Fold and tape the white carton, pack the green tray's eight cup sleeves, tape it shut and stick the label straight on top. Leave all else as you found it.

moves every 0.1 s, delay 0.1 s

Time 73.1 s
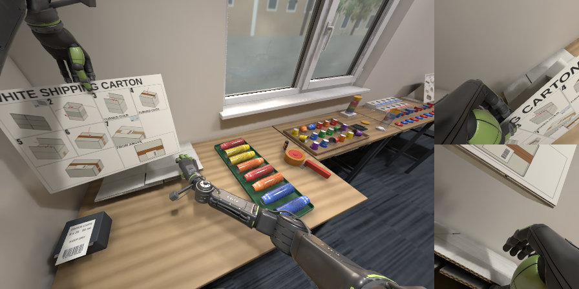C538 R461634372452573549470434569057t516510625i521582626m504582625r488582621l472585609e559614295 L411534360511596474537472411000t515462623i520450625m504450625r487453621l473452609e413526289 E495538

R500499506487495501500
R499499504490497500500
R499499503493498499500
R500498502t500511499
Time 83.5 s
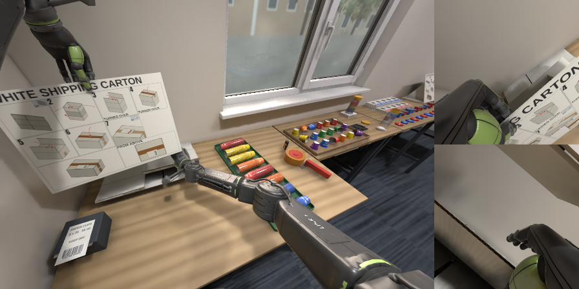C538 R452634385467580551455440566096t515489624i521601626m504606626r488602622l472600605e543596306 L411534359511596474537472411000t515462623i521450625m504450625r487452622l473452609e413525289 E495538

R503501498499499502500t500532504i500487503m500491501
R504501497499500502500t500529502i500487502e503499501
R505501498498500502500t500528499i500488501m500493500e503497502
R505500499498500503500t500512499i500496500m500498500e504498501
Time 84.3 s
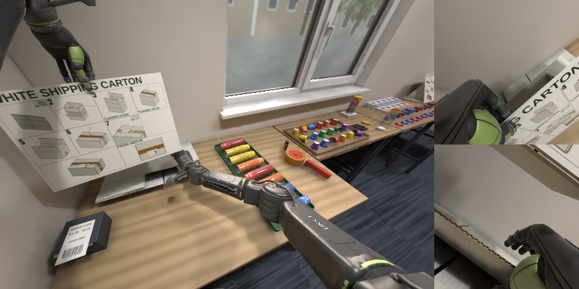C538 R454636383460579546459440569069t516504625i521587626m504589626r488590622l472591608e548598305 L411534359511596474537472411000t515462623i521450625m504450625r487452622l473452609e413525289 E495538

R505501497497500504500t499488499i500499499m500495499r500496500l500494501
R504501496497499504500i500491500m500493500r500490500l500494500
R504500497497499505500t500499500i500491500m500489500
R504501497497500505500i500489500m500489500r500490500l500496500
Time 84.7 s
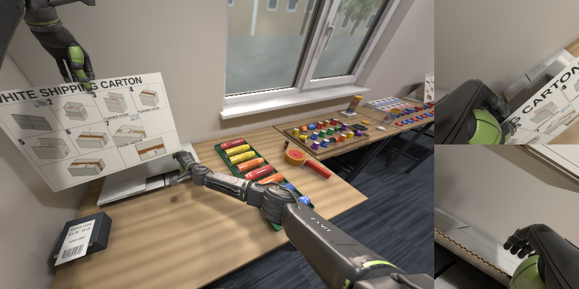C538 R456637382455578542463440571074t515493624i521582626m504582625r488581622l472584609e550601304 L411534359511596474537472411000t515462623i521450625m504450625r487452622l473452609e413525289 E495538

R505502497498500504500t500509502i500500499m500501500r500499500
R504501497498499503500t500520502i500497499m500501499
R504500496498499503500t501532501i500492499m500499499
R504501496498500503500t501529499i500490499m500495499
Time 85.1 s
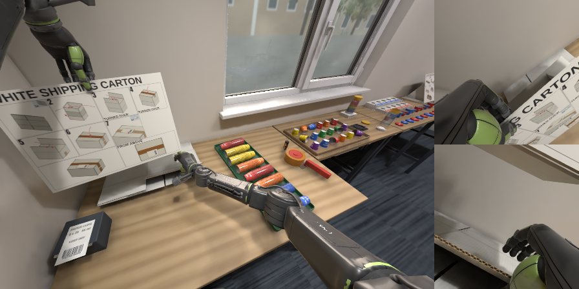C538 R457638381450577540466440573052t516511626i521576625m504580625r488580622l472582609e552603303 L411534359511596474537472411000t515462623i521450625m504450625r487452622l473452609e413525289 E495538

R504502497498500503500t501527496i500489498m500494499
R503501497t500511498i500496499m500498499
R503501496499500501500t500508498i500497499m500498499
R503501496t500499500i500501500m500501500
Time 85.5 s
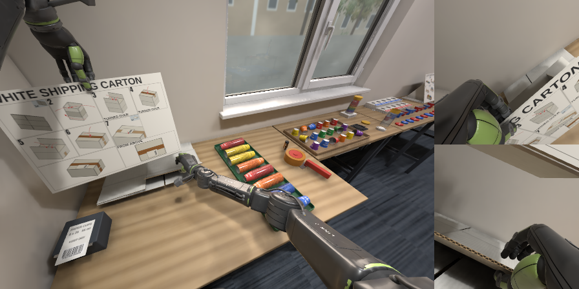C538 R457640380448576538467441574023t517532624i521567623m504575624r488580622l472582609e553604302 L411534359511596474537472411000t515462623i521450625m504450625r487452622l473452609e413525289 E495538

R503502495t500503500i500499500m500499500
R502502494t500505499i500498500
R502501494t502520491i500481496m500483498r500494500l500494500
R502500495t502523487i499477494m501477497r500482500l500482500
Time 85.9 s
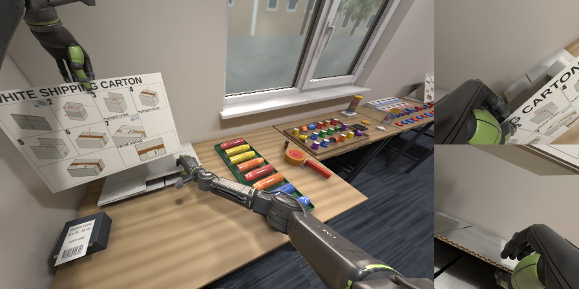C538 R458641378448576538468441574012t517539622i521561623m504570623r488579622l472580609e555606301 L411534359511596474537472411000t515462623i521450625m504450625r487452622l473452609e413525289 E495538

R502500497t502518489i499480494m501480497r500477500l500477500
Rt502517491i499483495m500488499r500481500l501481500
Rt503521489r500488499l501489499
Rt503524488i500486495m500491498r501494498l501493499
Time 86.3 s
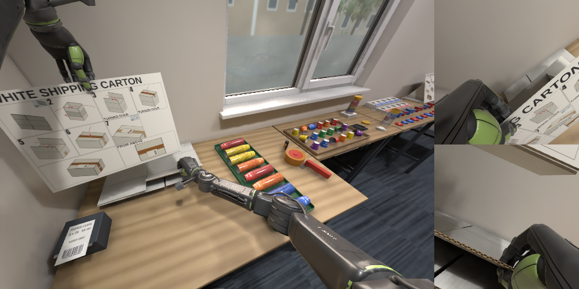C538 R459642377448576538468441574001t516539621i520553623m504556624r487557623l472557610e555607301 L411534359511596474537472411000t515462623i521450625m504450625r487452622l473452609e413525289 E495538

Rt504526487i500484494m501490497r501493497l500495500
Rt504527486i500483493m501489496l500495500
Rt504529486i499482493m500488496r500496498l500496500
hold
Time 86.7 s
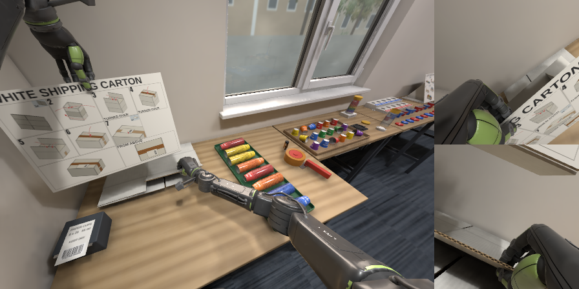C538 R459642377448576538468441574000t517537622i520551624m504554625r487554622l472551609e555607301 L411534359511596474537472411000t515462623i521450625m504450625r487452622l473452609e413525289 E495538

Rt504530484i499482492m501489495l501497499
hold
R503499499
R508499499t503531484i497482491m500489494r500499500
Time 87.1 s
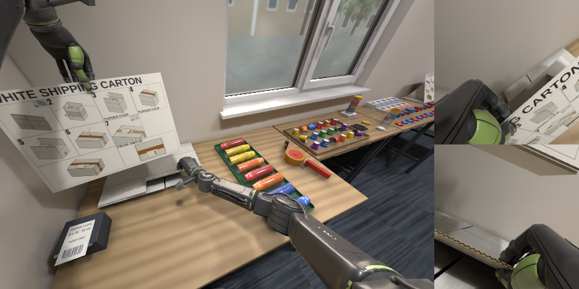C538 R459642377448576538468441574000t517537622i522550625m505552625r487553621l472550609e555607301 L411534359511596474537472411000t515462623i521450625m504450625r487452622l473452609e413525289 E495538

R514498500499499501500
R522498500
R528499499e525496502
R533499497500500500500
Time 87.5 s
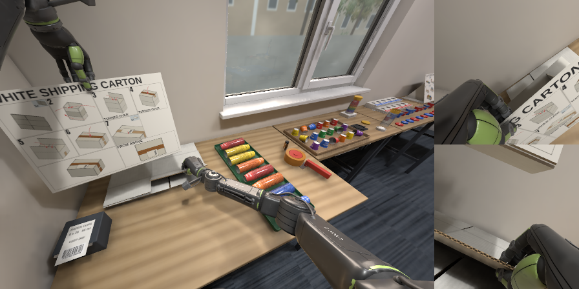C538 R467642377447576538467441574000t517537622i521550625m503552625r487553621l472549609e564607301 L411534359511596474537472411000t515462623i521450625m504450625r487452622l473452609e413525289 E495538

R536499495500499500500
R536499490i498482491m502488494r500500501
R534499486
R529499480499499500500
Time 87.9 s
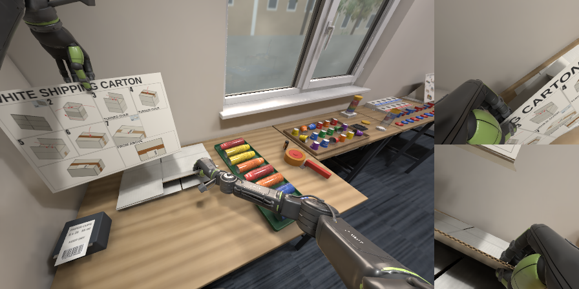C538 R481641374447576538466440573000t517537622i521550625m503552625r487553622l472549609e576607299 L411534359511596474537472411000t515462623i521450625m504450625r487452622l473452609e412525289 E495538

R523499475
R519499469i498481490r501494497e527499488
R517499465499499500500
R516499462l500501500
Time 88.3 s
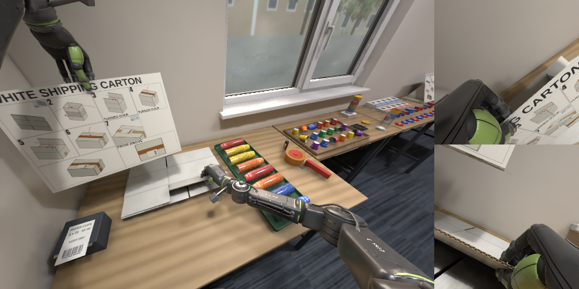C538 R490641363446576537466440573000t517537622i521550625m503552625r487552621l473549609e589608293 L411534359511596474537472411000t515462623i521450625m504450625r487452622l473452609e412525289 E495538

R517499461499499500500
R517499460t503531484r501498499l500499500
R518500459499499500500e524500478
R518499459e524498478
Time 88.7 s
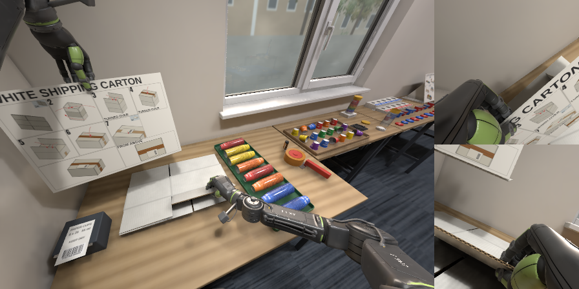C538 R499642344446576536465441572000t517537622i521550625m503551625r488551621l473548609e603610280 L411534359511596474537472411000t515462623i521450625m504450625r487452622l473452609e412525289 E495538

R517499459499498500500m502488493r500499500e523498476
R516499460e521497475
R516499462e520496476
R516500464e518495477
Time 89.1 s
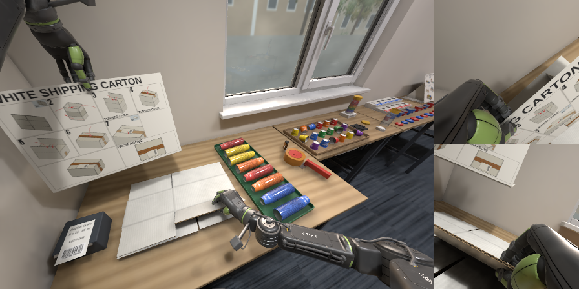C538 R506641326446576535463441572000t517536622i521550625m502551625r488550621l473548609e613609269 L411534360511596474537472411000t515462623i521450625m504450625r487452622l473452609e412525289 E495538

R514500466e516495478
R512499470499499501500e514494480
R510499476e511494485
R506499487i498480489m503487492r500501501
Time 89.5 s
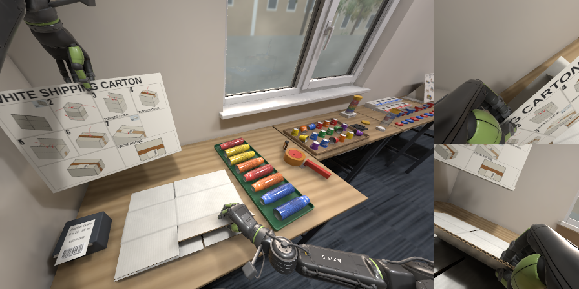C538 R511641315445576535463440572000t517536622i521550625m502551625r488550621l473548609e618607261 L411534360511596474537472411000t515462623i521450625m504450625r487452622l473452609e412525289 E495538

R502500496
hold
Rt502530485m499489494r500495498
hold
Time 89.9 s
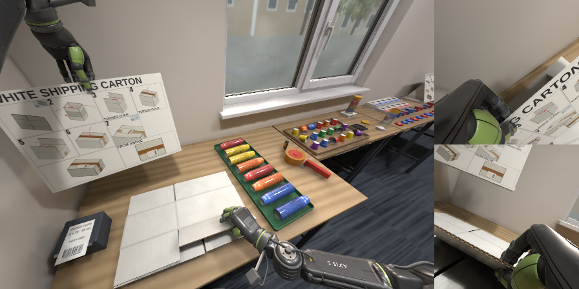C538 R511641313445576535463441572000t518536622i521550625m506550624r488551622l473548609e620606259 L411534360511596474537472411000t515462623i521450625m504450625r487452622l473452609e412525289 E495538

hold
hold
R500500499
hold
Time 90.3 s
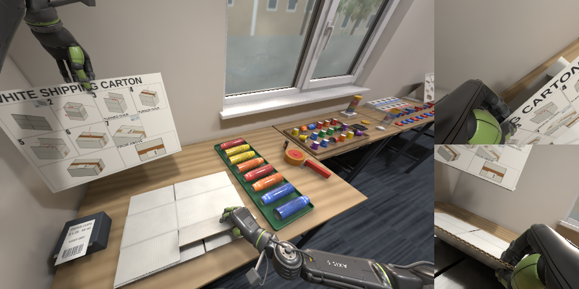C538 R511641313445576535463441572000t517536623i521549624m504550624r487550621l473548609e620606259 L411534360511596474537472411000t515462623i521450625m504450625r487452622l473452609e412525289 E495538

hold
hold
R499499499 B500500499
R497499499500499500500 B500500496
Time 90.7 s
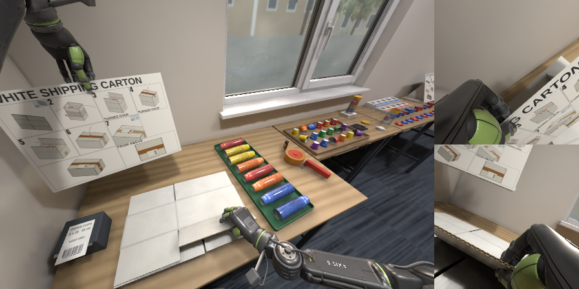C538 R511642313445576535463441572000t517536623i521549625m504550624r487550621l473548609e619607259 L411534360511596474537472411000t515462623i521450625m504450625r487452622l473452609e412525289 E495538

R496499499500498500500 B500500493
R494499500499498500500 B500500490
R492499500499497500500t502531485i498480489m501489493r501498499 B500500486
R490500499499496499500 B500500483
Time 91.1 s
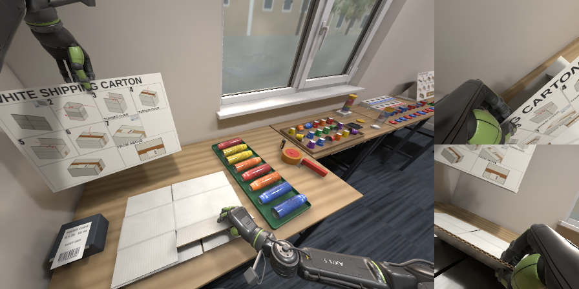C538 R509641313444576533461440570000t517536623i521549625m504550624r487550621l473548609e618607261 L411534360511596474537472411000t515462623i521450625m504450625r487452622l473452609e412525289 E495538

R489499499500496499500 B500500482
R488499499500496500500t501531484m497490494r500499500 B500500481
R488499499499496500500 B500500479
R487499499499495500500 B500500478
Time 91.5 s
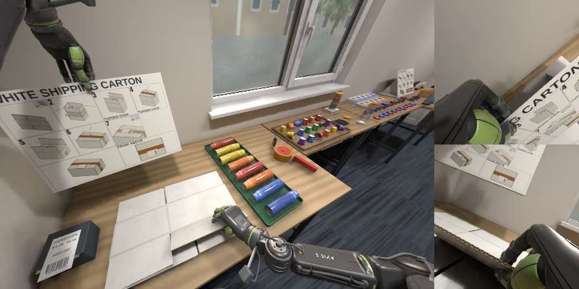C538 R503642313442576530457441568000t517536623i521549624m508550624r488550622l473548609e615609265 L411534360511596474537472411000t515462623i521450625m504450625r487452622l473452609e412525289 E495538

R487499498499495500500 B500500478
R488499498500495500500 B500500479
R488499498500496500500 B500500480
R489499498499496500500m497489494r500498499 B500500481
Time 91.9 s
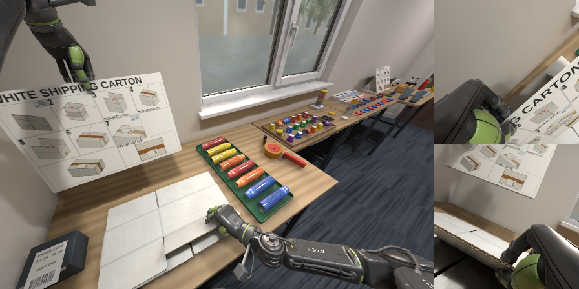C538 R498641312440576526453440565000t517536623i521549624m508550624r488550622l473548609e612610269 L411534360511596474537472411000t515462623i521450625m504450625r487452622l473452609e412525289 E495538

R491499498499496500500 B500500483
R492499498500497500500 B500500486
R494499498500498499500 B500500489
R496499498500498499500t503531484i498479489m497488493r501498500 B500500492
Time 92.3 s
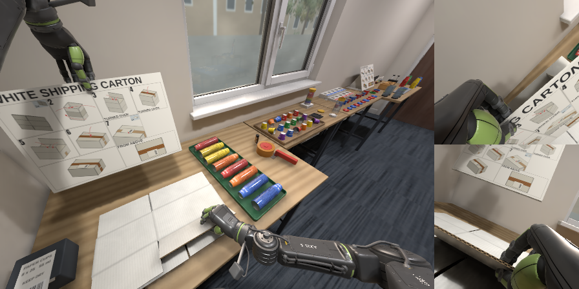C538 R493642312439576523450440562000t517536623i521549624m508550624r487550622l473548609e609611271 L411534360511596474537472411000t515462623i521450625m504450625r487452622l473452609e412525289 E495538

R498499498 B500500495
R499499499499499500500
R500499499
hold
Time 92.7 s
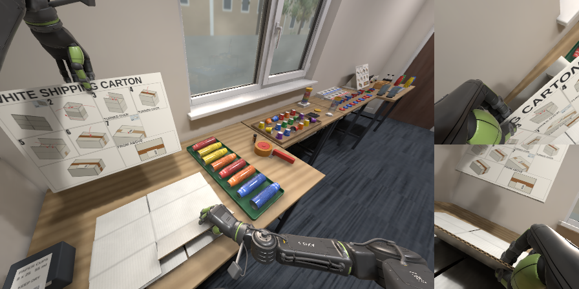C538 R492641312439576522449440562000t517536623i520549625m508550624r488550622l473548609e609611272 L411534360511596474537472411000t515462623i521450625m504450625r487452622l473452609e412525289 E495538

hold
R501499498500499500500 L489506502504501500500
R501499497i498479488m498487492 L477514506509502500500
R501499495500498500500 L469521508512502499500
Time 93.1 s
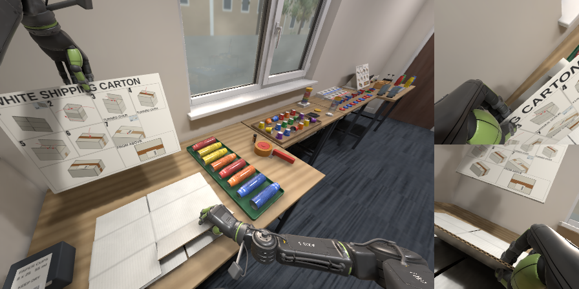C538 R492642311438576522448440561000t517536623i520549625m507550624r488549622l473548609e608611272 L407536361510597478536476410000t515462623i521450625m504450625r487452622l473452609e410527289 E495538

R502499494500497500500 L467524507512501498500
R503499493499496500500m501491495 L467527500507497497500
R504499492499495500500 L469527492502493497500
R505500491499495499500 L473522484496491498500
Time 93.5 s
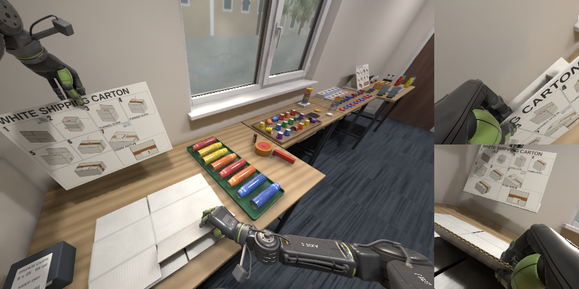C538 R494641308437575519445440558000t517535623i521549624m502549623r488548622l473548609e611610271 L391550363514599492539487409000t515462623i521450625m504450625r487452622l473452609e394541281 E495538

R505500491499496499500 L478515479491490499500
R504499492500496500500t503532484i498479488m503492496r499500500 L482510479489491499500
R504499494500496500500 L485506481489492499500
R503499495499497500500 L488504485490493499500
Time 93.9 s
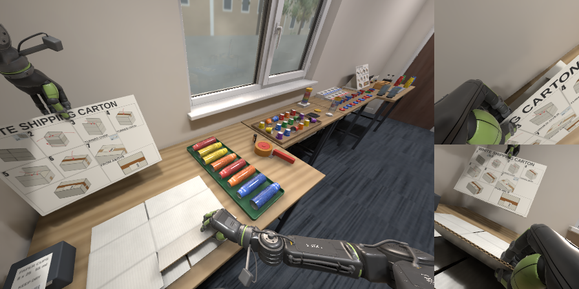C538 R495642306437576516442440555000t518536623i521549625m504549623r487549622l473548609e613608271 L382556354518596479551473418000t515462623i521450625m504450625r488453622l473452609e392542279 E495538

R502499497499498500500m500491495r500499500 L491503488491494500500
L496501492494497500500
hold
Rm503492496
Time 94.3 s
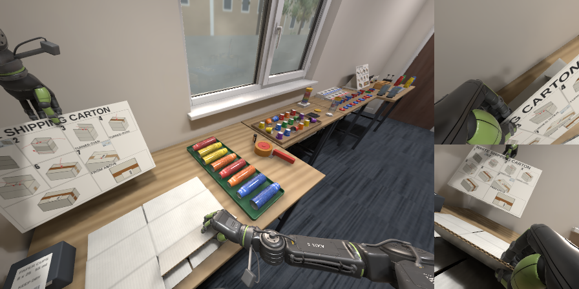C538 R495641305436576514441440554000t517535623i520549624m502549624r487548622l473548609e614607271 L380558350520594472555465424000t515462623i521450625m504450625r488453622l473452609e393541280 E495538

hold
hold
R501499498t502532484i498478487m501491495
hold
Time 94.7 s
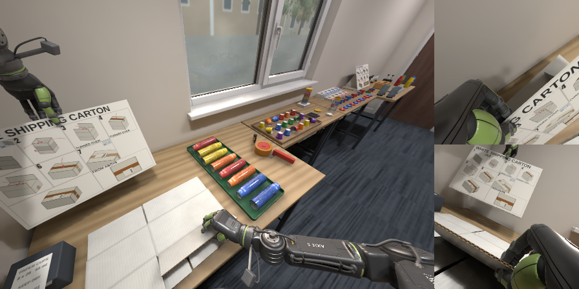C538 R495641305436576514441440554000t518536623i521549624m505549624r487548622l473548609e614607271 L380558351520594472555466424000t515462623i521450625m504450625r488453622l473452609e393541280 E495538

L501498499
hold
Rm499490494
hold
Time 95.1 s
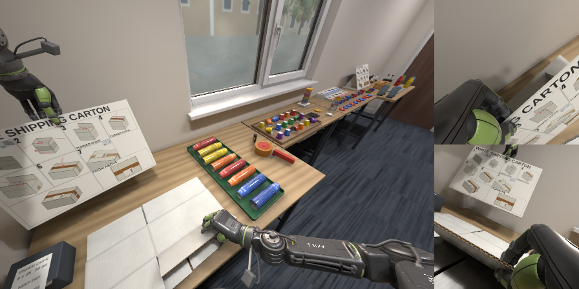C538 R495641305436576515441440554000t518535623i521548624m507549624r487548622l473548609e614608270 L379558351520594472555466424000t515462623i521450625m504450625r488453622l473452609e393541280 E495538

L502497499
Rm497488492 L497514500
L489543502e487523490
L487557502
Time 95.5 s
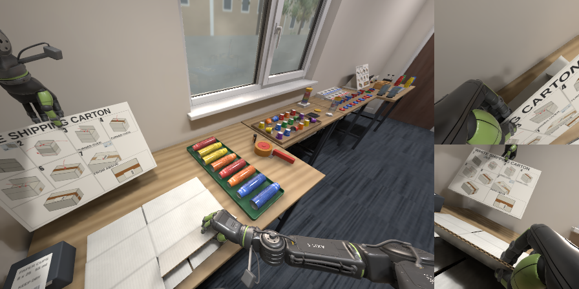C538 R495641305436576514441440554000t517535623i521548624m505549623r487548622l473548609e613608270 L377567352520594472555466424000t515462623i521450625m504450625r487453622l473452609e390546279 E495538

Rm500491494 L493547499
Rm500491495 L501532497
L504521496
Rm501493496 L503514497
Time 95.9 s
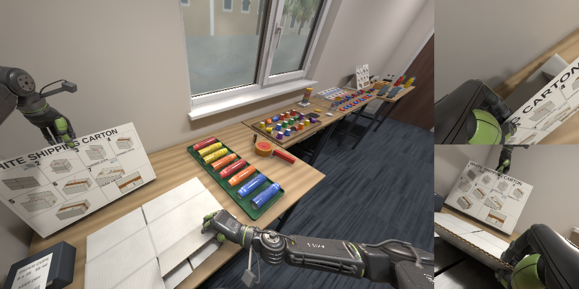C538 R495641305436576514441440554000t517535623i521548624m503549623r487549622l473548609e614608270 L376583351520594472555466424000t515462623i521450625m504450625r488453622l473452609e387554275 E495538

Ri498478487m502494497 L501509500
L497507504
L492506508
L489506512
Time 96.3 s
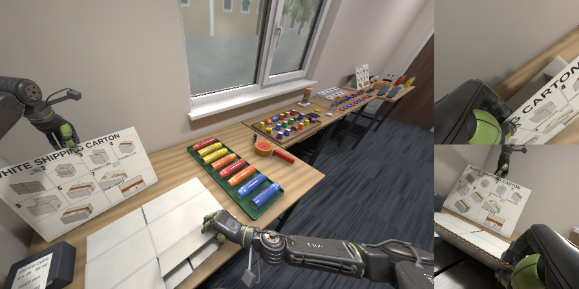C538 R495642305436576514441440554000t517535623i520549624m503549623r487549622l473548609e614608271 L374588353520594472555466424000t515462623i521450625m504450625r488453622l473452609e386557275 E495538

L487506515
L487508515
L489508514
L492507510
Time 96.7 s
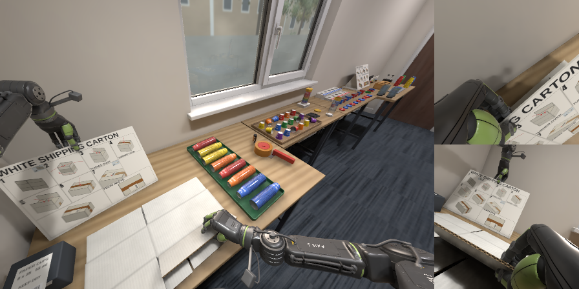C538 R495642305436576514441440554000t517535623i520549624m503549623r487549622l473548609e614607271 L368591359520594472554465424000t515462623i521450625m504450625r487452622l473452609e392555282 E495538

L495505505
L498503501t502483493i499513494m500502499r501503499
L500501499t500501500i500501500m500501500r500501500
L501500499t500502500i500498500m500498500r500498500l500498500
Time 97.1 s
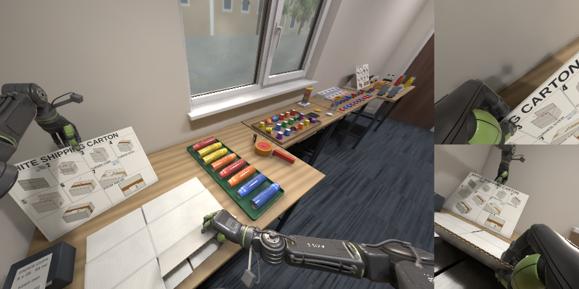C538 R495642305436576514441440554000t517535623i520549624m503549623r487549622l473548609e614608270 L366594362520594472554465424000t515463623i520449625m504450625r487452623l472452609e398553288 E495538

Rt501532483 Lt500504500i500496500m500496500r500497499l500496500
Lt500509500i500487499m500486500r499485499l500487500
Lt500513501i500483500m500487500r500480499l499483501
Lt500507501i500487500m500488500r501488500l499488500
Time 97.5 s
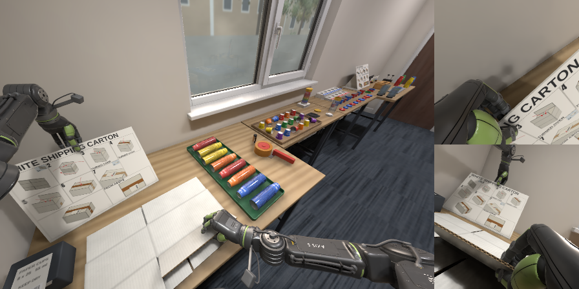C538 R495642305436576514441440554000t517536623i520549624m503549623r487549622l473548609e614608270 L366594362520594472555465424014t515469623i520441625m504441625r487443622l472443609e398554288 E495538

Li500495501r501493500l500492500
Ll501495500
hold
hold
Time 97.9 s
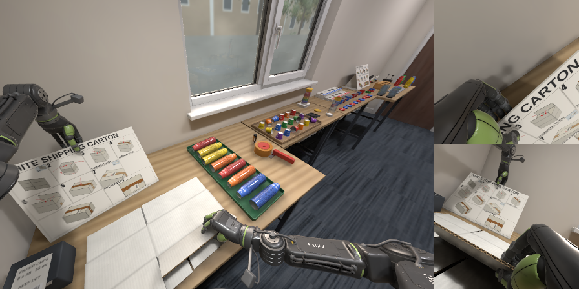C538 R495642305436576514441440554000t517536623i520549624m503549623r487549622l473548609e614608270 L366594362520594472555466424027t515474624i520432626m504433625r488432622l473431609e398554288 E495538

hold
L499491501504500502500t500507500i501493499m500493500r500493500l500493500
L498483503507500505500
L496476502510500507500i500495500
L497472502512500508500t500502500
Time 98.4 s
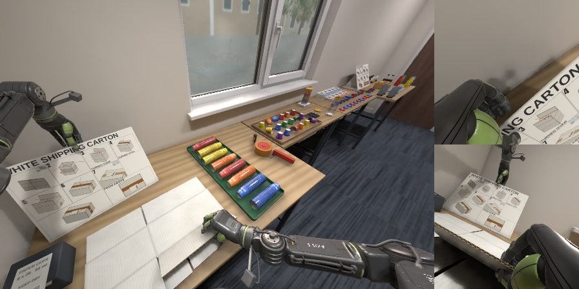C538 R495642305436576514441440554000t517536623i520549624m503549623r487549622l473548609e614608270 L365591363516596477556472422037t515479624i521427625m504427625r488427622l473425610e395554285 E495538

L503469495513500509500e476500473
L513469488512500508500t500497500i500503500m500503500r500503500l500502500e475500467
L532471487507504503500t500492499m500501500e485498478
L550473491502509498500t500497500m500502500
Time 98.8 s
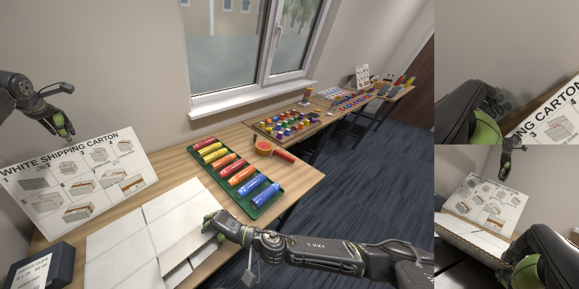C538 R495641305436576514441440554000t517536623i520549624m503549623r487549622l473548609e614607271 L366578362504600495558494419039t515480624i521426625m504426625r488425622l473424609e385554273 E495538

R502500500 L559476493499512496500t501492499i500505499m500502500
L561476493499512495500t500502501i500501500m500501501
L560476490500512495500i500499500
L559478487500511495500e504493505
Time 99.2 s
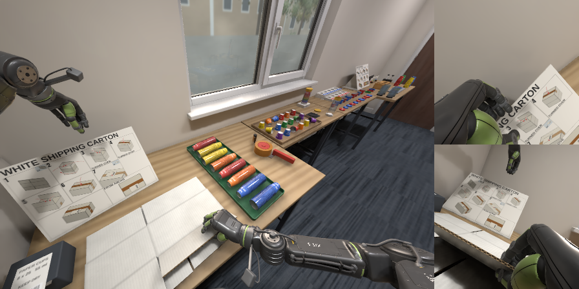C538 R495641305436576514441440554000t517536623i520549624m503549623r487549623l473548609e614607271 L392566359508600496543493410030t515475624i521430625m504428625r488428622l473425609e384552272 E495538

L559481485500511495500e504493504
L560483483501511496500
L560487481501511497500
L560489479502511497500
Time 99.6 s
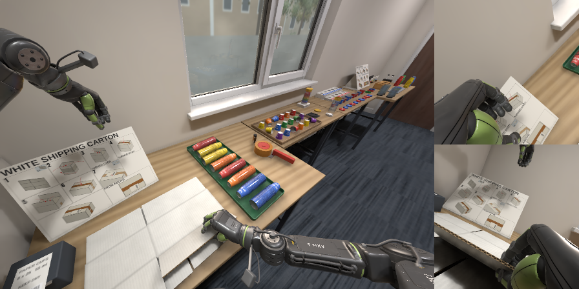C538 R495641305436576514441440554000t517536623i520549624m503549623r487549623l473548609e614607271 L415560353512599496529492405034t515477625i521429625m504428626r488428622l473425609e386550274 E495538

L559494477502510497500
L558497476502509498500
L555499475503509499500e509495510
L553500474503508499500
